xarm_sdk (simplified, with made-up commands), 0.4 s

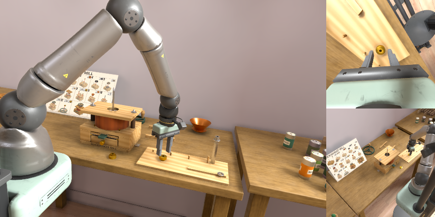R 372 -349 53, 0 0 -100, -80 60 0, 41. Base. Camera -475 -470 499, 94 16 -30, 20 -98 10
arm.set_servo_cartesian([372.0, -348.6, 53.3, 179.9, 0.3, -127.0])
arm.set_gripper_position(318)
base.move(0.0, 0.0, 0.0)

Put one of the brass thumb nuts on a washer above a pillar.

arm.set_servo_cartesian([372.8, -349.1, 51.5, 179.9, -0.3, -123.5])
